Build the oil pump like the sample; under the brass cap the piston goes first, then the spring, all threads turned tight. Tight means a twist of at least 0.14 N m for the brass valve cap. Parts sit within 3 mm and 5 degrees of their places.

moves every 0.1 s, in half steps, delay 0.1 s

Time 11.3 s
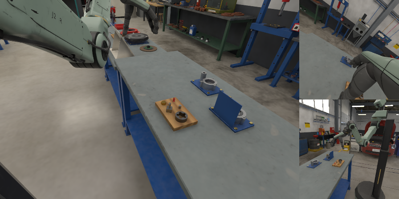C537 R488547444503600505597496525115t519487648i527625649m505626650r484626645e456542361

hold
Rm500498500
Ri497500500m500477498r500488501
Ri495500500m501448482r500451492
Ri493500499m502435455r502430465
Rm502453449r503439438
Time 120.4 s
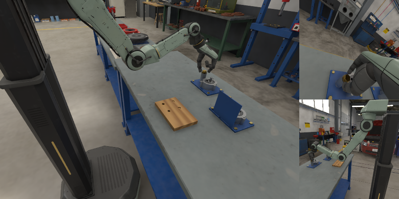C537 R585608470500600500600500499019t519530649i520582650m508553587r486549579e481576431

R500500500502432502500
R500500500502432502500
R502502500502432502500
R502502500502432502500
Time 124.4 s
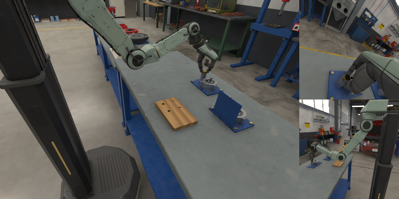C537 R586608470500600501595500469008t519536648i521574650m509553577r486551568e483573436

R500498502498568500500
R500498502498564502500t503519495m500501499r500501499
R500500502498564502500
R500500502500562502500
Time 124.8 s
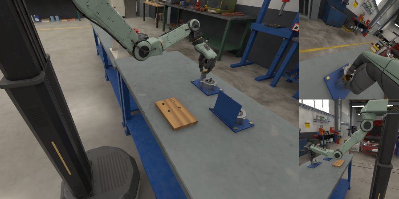C537 R585608470501600500567500426008t519536648i521573650m509554576r486551567e491563445

R500500502500558502500
R500498500500554502500
R500498500500548502500t507519495
R498500500500542502500
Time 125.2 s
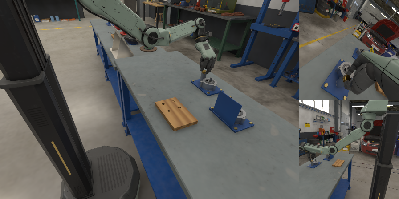C537 R586608470501600500530500404008t515536648i521573650m509554576r486552567e501549452

R498498500500536502500t510518495
R498498500500528502500
R498498502500516500500
Rt511519494
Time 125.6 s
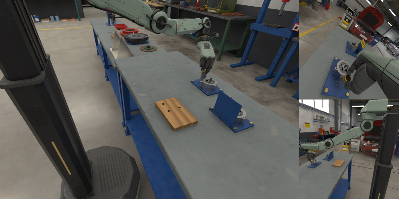C537 R586608470500600500506500400008t514536648i522573650m509554576r486552567e508536456

hold
hold
Rt512519494i502483494
Rt511517496i502484495
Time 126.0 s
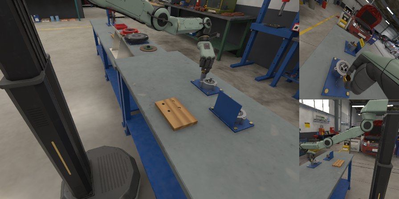C537 R586608470501600500505500400008t515536648i522573650m509554576r486552567e508535456

R500498502500496500500t505508498i501493498
R500496500500488500500t499500500i500499500
R498496500502484500500t500499500i500501500
R498496500502484500500
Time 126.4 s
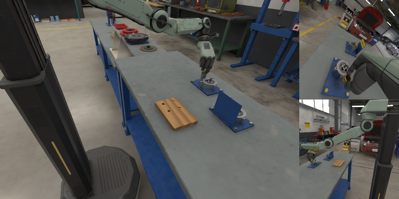C537 R586608470500600500512500401010t515535648i522575651m509554576r486552567e505542454

R498484500500488500500t500499500i500500499
R498470500t500498500i500501500
R494462500500494496500t501495500i499506500m500499502r500499502
R490462497501490492500t502492500i498510500m500499507r500498506
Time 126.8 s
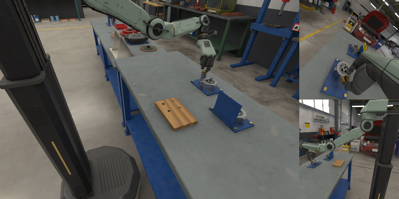C537 R585603470501600500519500402012t515534648i521576650m509554576r486552567e501548453

R488462493501488490500t503490500i498511499r500497508
R484462493501486488500t503490501i499510500m499500507r500498508
R480466493501482486500t503494500m499500507r500499507
R479468491501480484500i500503500
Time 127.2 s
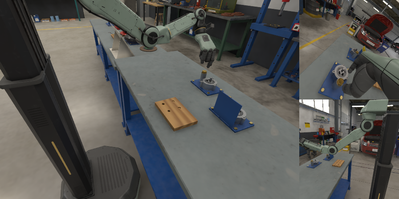C537 R583595469509600502529499404029t518523649i520589650m508553584r486548576e493559449

R477468491501478482500m500499504
R473468490501474480500m500500502r500500501
R473470488501474478500
R475472488501476480500
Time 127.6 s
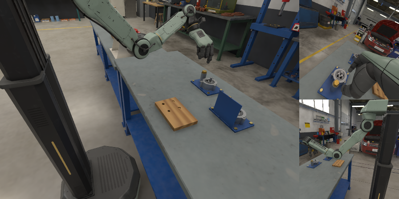C537 R578587467523597506546495411031t520522648i520591650m508552589r486548579e481571443

R477472489501476482500
R479474491501478482500
R482478493501482484500
R484484493501486488500
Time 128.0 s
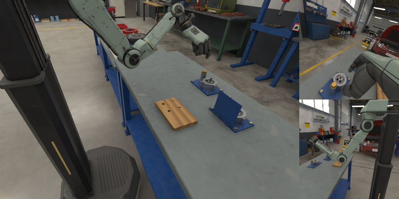C537 R573581465535593513560488421031t520521648i520591650m508553589r486548579e472579437

R488488495501490492500
R494492498500492494500
hold
R500498500
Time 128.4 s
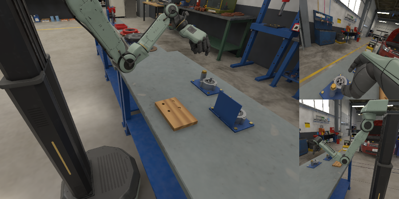C537 R571578465539591516564485425031t520521648i520591650m508553589r486548579e469581434

hold
R500500500
hold
hold
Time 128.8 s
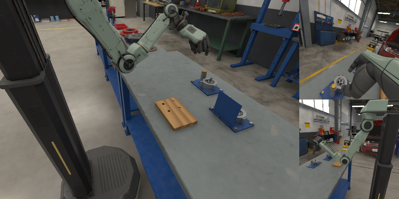C537 R571578465539591516565485425031t520521648i520591650m508553589r486548579e468581434

hold
hold
hold
hold
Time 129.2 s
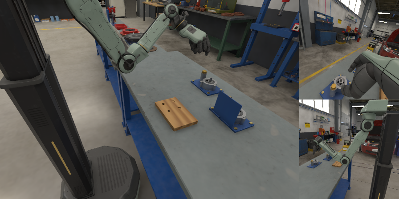C537 R571578465539591516565485425031t520521648i520591650m508553589r486548579e468581434

hold
hold
hold
hold
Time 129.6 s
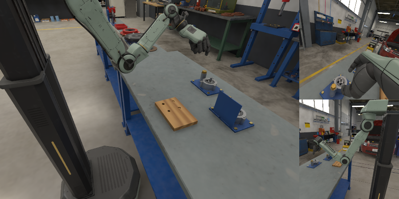C537 R571578465539591516565485425031t520521648i520591650m508553589r486548579e468581434

done
